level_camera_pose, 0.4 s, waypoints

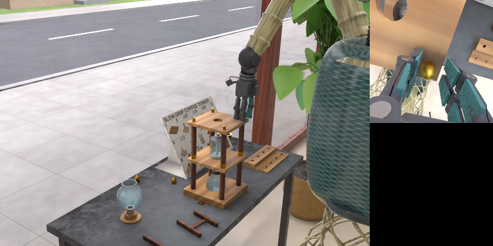R 240 567 1569, -5 100 3, 58 0 81, 39. Base. Camera 919, 0 36 93, 100 -1 0
R560642642495600503558500581039 B500500500

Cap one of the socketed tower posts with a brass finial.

R560640642495600504559500581039
